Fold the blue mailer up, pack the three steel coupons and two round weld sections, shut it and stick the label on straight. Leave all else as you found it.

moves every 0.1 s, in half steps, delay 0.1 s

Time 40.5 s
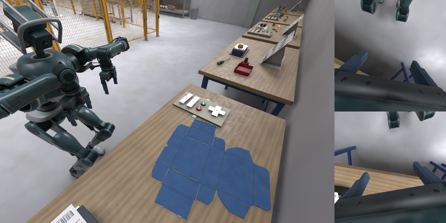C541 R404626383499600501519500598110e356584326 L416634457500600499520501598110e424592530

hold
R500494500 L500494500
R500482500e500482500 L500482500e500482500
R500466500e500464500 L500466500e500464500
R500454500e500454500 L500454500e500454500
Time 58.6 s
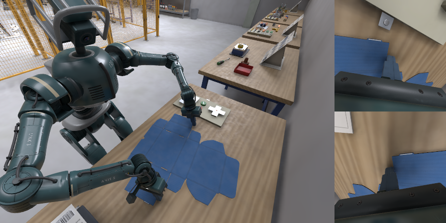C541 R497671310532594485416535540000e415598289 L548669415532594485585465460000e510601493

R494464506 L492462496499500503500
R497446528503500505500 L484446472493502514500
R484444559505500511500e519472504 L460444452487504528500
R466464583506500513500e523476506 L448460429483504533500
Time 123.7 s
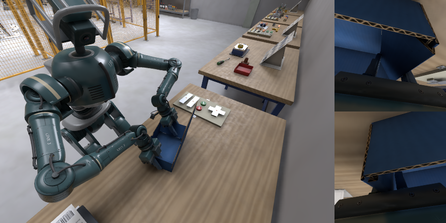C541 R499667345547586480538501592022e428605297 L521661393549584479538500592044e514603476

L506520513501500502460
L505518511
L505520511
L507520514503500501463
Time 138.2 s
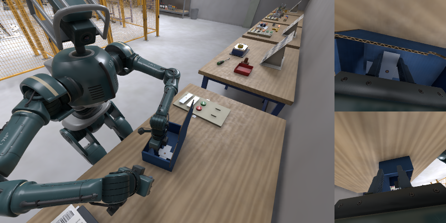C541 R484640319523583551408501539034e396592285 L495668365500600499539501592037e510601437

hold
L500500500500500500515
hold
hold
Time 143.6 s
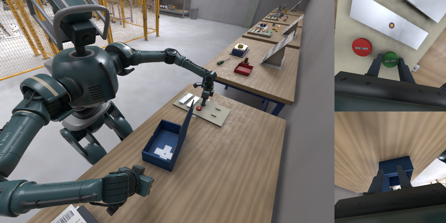C541 R484640319523583551408501539034e396592285 L572665464500600499539501592039e508596500

L500500500500500500490
L500500500500500500490
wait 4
L502456499
L499412498
L482400488
L462418472
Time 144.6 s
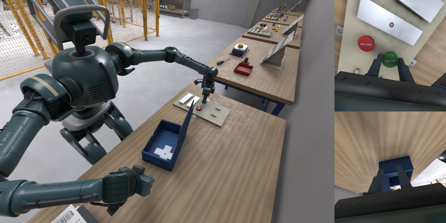C541 R484640319523583552408501539034e397592285 L572653463501600499539501592038e507591503

L441448455e490478521
L423478443e489486519
L414494440e491496516
L413496438e494500509
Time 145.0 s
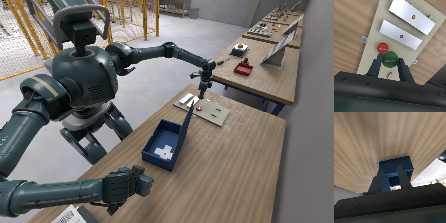C541 R484640319523583552408501539034e396592285 L558644453501600500539500592038e504588507

L414498437e499500503
L414498437e504498495
L413498435e508500490
L413498435e510500479
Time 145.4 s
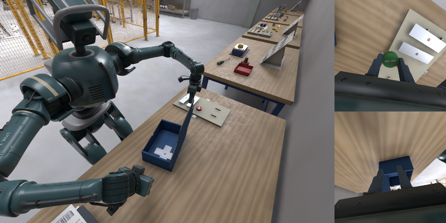C541 R484640319523583552408501539034e397592285 L541643442501600500539500592038e504588507

L418498435e515498473
L420498431e520494462
L432498420
L447500410
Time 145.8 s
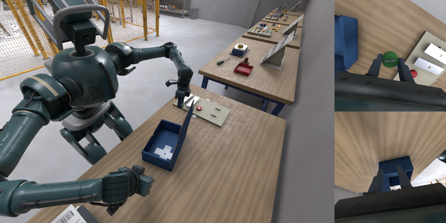C541 R484640319523583551408501539034e397593285 L521643426500600500539500592038e510587497

L463502402
L474502397
L479502396
L481508400499500498500
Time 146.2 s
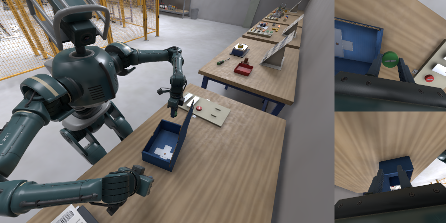C541 R484640319523583551408501539034e397593285 L514643404499600500539500592038e516588476

L496528411e506510412
L511554427e500518432
L523578456
L525592480
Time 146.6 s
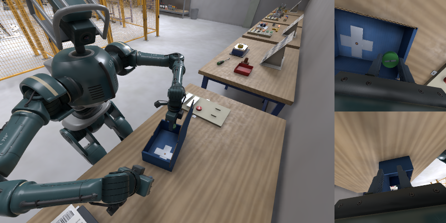C541 R484640319523583551408502539034e397592285 L513649388500600500539500592038e516591462

L518584495
L507568500
L501538502
hold
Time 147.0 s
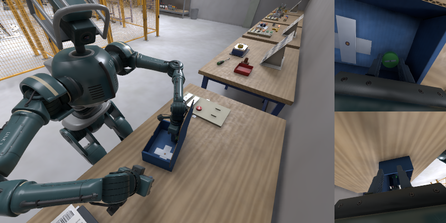C541 R484640319523583551408501539034e397592285 L516666385500600500538500592038e515599459

hold
hold
L501500502500500500514
hold
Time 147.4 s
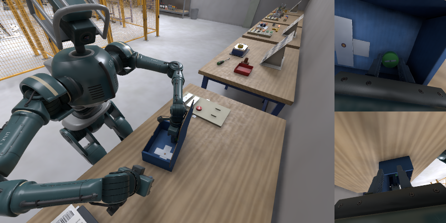C541 R484640319523583552408501539034e397592285 L516668385500600500539500592042e515600459

L500500500
hold
L500492500
L497452499
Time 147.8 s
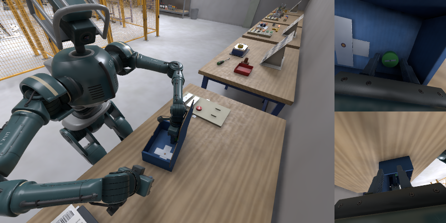C541 R484640319523583552408501539034e397592285 L516668385500600500539500592052e515600459

L492412503e507454510
L480396516e507444524
L470406535e505450535
L483436564
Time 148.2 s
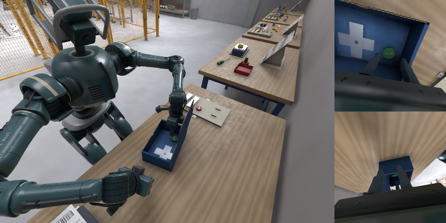C541 R484640319523583552408501539034e397592285 L512647389500600499539501592052e516590464

L504468592
L518488609
L523496613
L529500608
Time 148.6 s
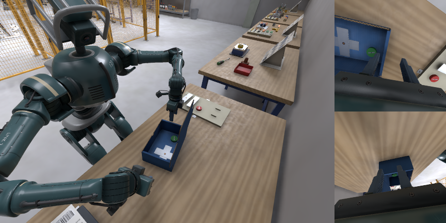C541 R484640319523583552408501539034e396592285 L514643408501600499539500592052e515588480

L542502602501500502500
L560506590e469498576
L577508576e476498550
L590510565e484500530
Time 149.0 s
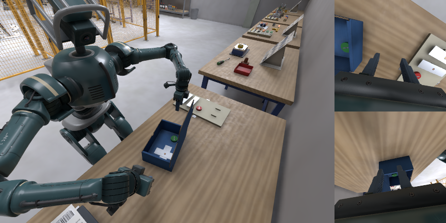C541 R484640319523583552408501539034e396592285 L527644430500600499539501592052e507588502

L595512559e491502516
L598512557
L597514555
L597514555
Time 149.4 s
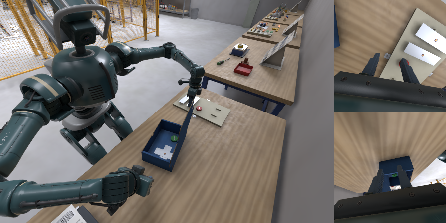C541 R484640319523583551408501539034e396592285 L546646441500600499539501592052e506589504

L591512550
L557506531
hold
hold
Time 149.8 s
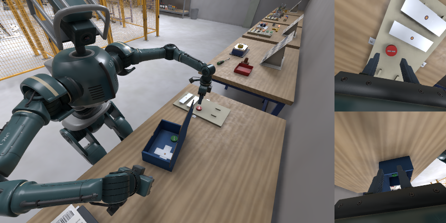C541 R484640319523583551408501539034e396592285 L561648450500600499539501592052e507590502

hold
hold
hold
L503526501
L504552502
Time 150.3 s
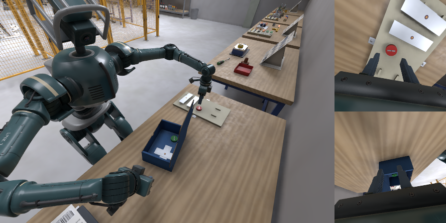C541 R484640319523583551408501539034e396592285 L561648449500600499539500592052e507590502

L502566503
L502560503e503516493
L501550502e503510493
L500540500
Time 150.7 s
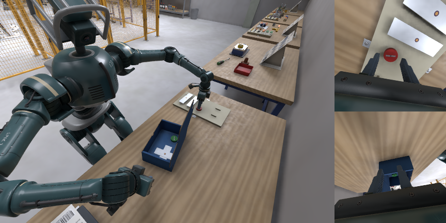C541 R484640319523583551408501539034e396592285 L562661450500600500539500592052e508595500

L498522501
L500506500500500500500
hold
L500500500
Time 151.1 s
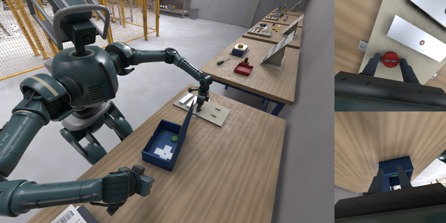C541 R484640319523583551408501539034e396592285 L562665450500600499539501592052e508596500

L500500500500500500460
L498500501500500500460
L500500500500500500460
L501500502500500500460
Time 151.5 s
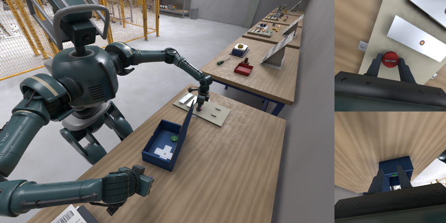C541 R484640319523583551408501539034e396592285 L562665450500600499539501592039e508596500

hold
hold
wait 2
L500454500
L496410498
